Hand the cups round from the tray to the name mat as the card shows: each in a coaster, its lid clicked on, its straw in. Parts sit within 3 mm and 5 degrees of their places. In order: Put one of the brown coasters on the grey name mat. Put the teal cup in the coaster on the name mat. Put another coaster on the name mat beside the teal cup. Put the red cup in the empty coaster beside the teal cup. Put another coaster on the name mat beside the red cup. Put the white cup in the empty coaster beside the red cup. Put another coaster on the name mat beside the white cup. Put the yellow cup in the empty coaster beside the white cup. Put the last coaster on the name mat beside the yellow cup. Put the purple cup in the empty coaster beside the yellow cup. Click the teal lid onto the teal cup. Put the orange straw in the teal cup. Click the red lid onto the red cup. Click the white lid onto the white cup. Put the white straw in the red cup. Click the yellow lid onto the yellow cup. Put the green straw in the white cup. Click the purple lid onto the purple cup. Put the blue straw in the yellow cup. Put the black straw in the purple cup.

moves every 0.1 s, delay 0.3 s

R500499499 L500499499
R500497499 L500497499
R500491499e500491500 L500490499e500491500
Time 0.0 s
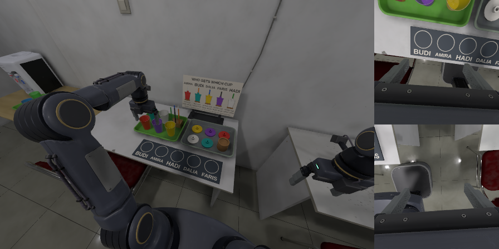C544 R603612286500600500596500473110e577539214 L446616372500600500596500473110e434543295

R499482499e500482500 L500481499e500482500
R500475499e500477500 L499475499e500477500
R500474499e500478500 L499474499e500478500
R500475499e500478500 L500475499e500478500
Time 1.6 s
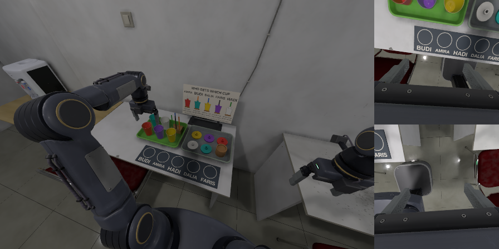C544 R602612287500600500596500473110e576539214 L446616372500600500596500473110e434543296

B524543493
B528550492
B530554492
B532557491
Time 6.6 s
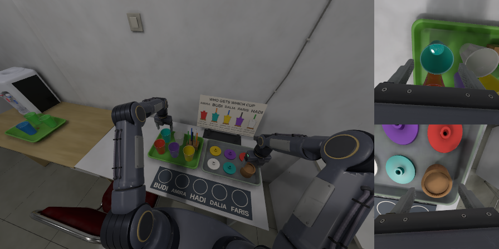C544 R593676338500600500600500499086e591560284 L459668404500600500596500473090e447575334

R500513499
R501509499
R500506499
hold
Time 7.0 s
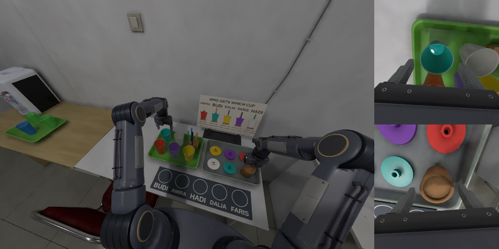C544 R593682338500600500600500499086e592564287 L459668404500600500596500473090e447575334

hold
R500499499500500500479
hold
hold
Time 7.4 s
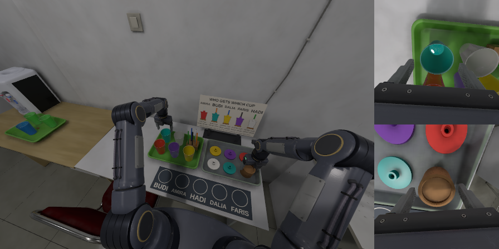C544 R593684338500600500600500499086e592564288 L459668404500600500596500473090e447575334

hold
hold
hold
R500497499500500500494
R500488499
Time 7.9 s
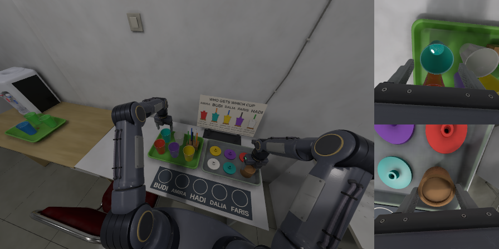C544 R593684338500600500600500499071e592565288 L459668404500600500596500473090e447575334

R497478500
R485477499500499500500
R471482498
R457489497500498500500 L500499499
R448494497500498500500
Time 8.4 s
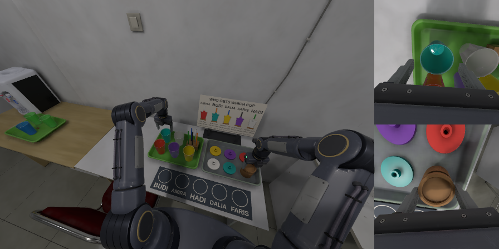C544 R592678338500600500600500499071e590560285 L459668404500600500596500473090e447575334

R444498496500498500500
R443500496500498500500
R444501496500498500500
R444502496500498500500
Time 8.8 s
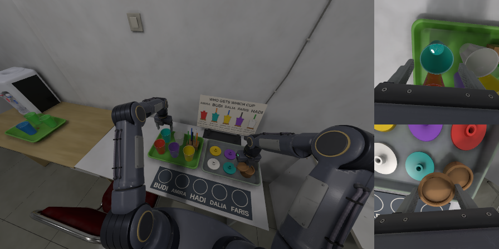C544 R574674338500600500600500502071e580556286 L459668404500600500596500473090e447575334

R443504496500497501500
R443504496
R445504497500498501500
R444505496500498500500
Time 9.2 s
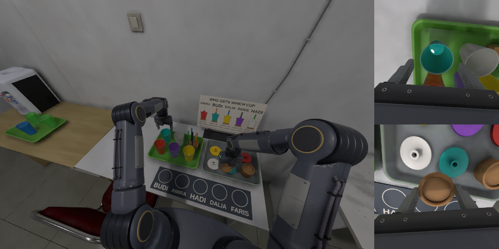C544 R550675336501600500600499505071e567556291 L459668404500600500596500473090e447575334

R444505496500498500500
R443506496501498500500
R444506497501497501500
R445507496500497501500
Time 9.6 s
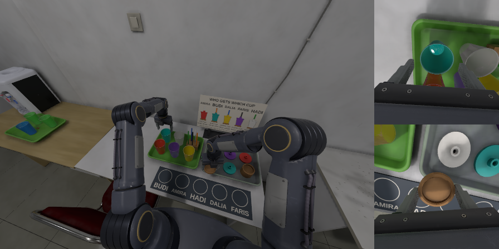C544 R523677335500600499600500508071e552558295 L459668404500600500596500473090e447575334

R446507496e467516507
R446508496500498500500e466518506
R445509497501498500500
R445510496501498501500
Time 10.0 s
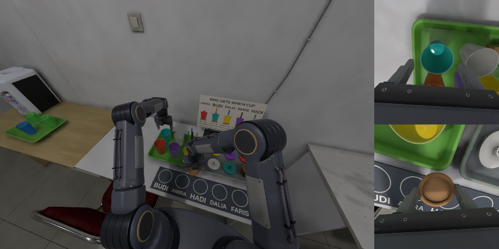C544 R503680334500600499599500511071e537563297 L459668404500600500596500473090e447575334

R447511496500498501500
R451512497500498501500
R462512498500498500500
R474511498
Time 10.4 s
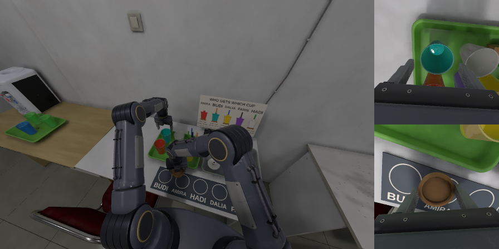C544 R480685333500600500599500514071e521572298 L459668404500600500596500473090e447575334

R488507498
R497502499501500501500
hold
hold
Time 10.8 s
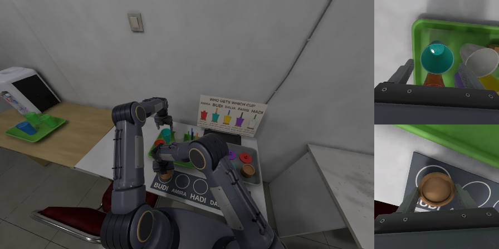C544 R465690332501600499599500516071e513579298 L459668404500600500596500473090e447575334

hold
hold
R501506499 L501506500
R501512499 L502514500
R501514499 L501520500
